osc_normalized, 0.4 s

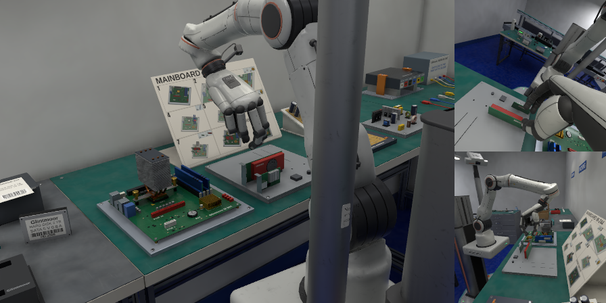R 511 -68 125, 2 -17 -99, -99 -11 0, 22, tips 22 45 176, 33 88 178, 9 89 177, -14 57 94, -30 55 85. Base. Camera -427 494 534, 82 -43 -38, -48 -88 -4

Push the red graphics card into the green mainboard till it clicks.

[-0.011, -0.142, -0.072, 0.000, -0.004, 0.068, 0.64, 0.000, 0.000, 0.000, 0.000, 0.000, 0.000, 0.000, 0.000, 0.000, 0.000, 0.000, 0.000, 0.000, 0.000, 0.000, 0.000, 0.000, 0.000]
